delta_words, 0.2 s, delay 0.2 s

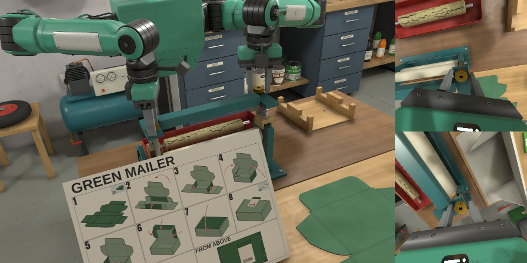R -137 378 678, 0 100 0, 2 0 -100, 38. L 145 378 855, 0 100 0, 100 0 2, 38. Base. Camera 1420, -4 51 86, 100 8 0

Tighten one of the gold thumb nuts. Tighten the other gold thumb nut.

R right 1 up 14 away 1 ccw 19 L up 15 away 1 ccw 19 B500500500
